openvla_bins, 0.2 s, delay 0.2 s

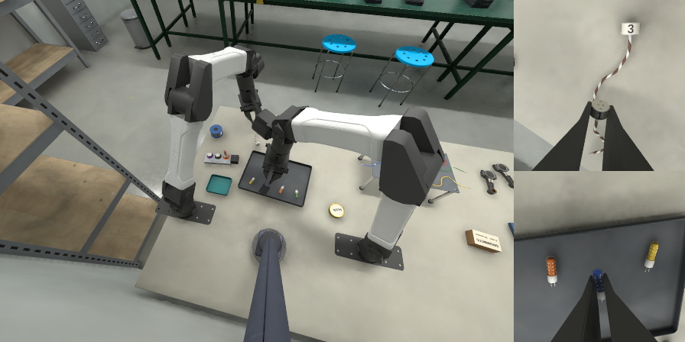R 43 34 646, -12 46 88, -97 -25 0, 9. L -6 -196 775, 14 48 87, -96 28 0, 17. Camera 629, 0 -50 -86

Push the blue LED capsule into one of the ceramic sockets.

134 119 117 134 106 140 16 132 129 109 129 153 121 41
